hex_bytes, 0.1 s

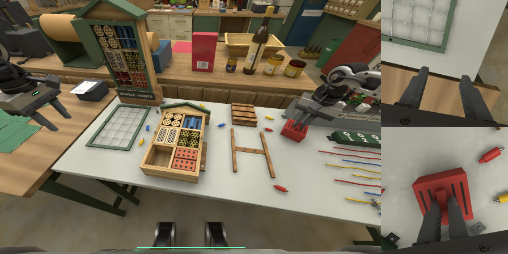R 441 381 347, 1 100 0, -76 1 65, 11. L -421 294 284, 0 100 0, -13 0 -99, 45. Base. Head 0 49. Camera 443, 0 75 66, 100 0 0

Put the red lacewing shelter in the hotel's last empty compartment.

804802733800800800F0A8077938257FF80163EBA1800800800800800
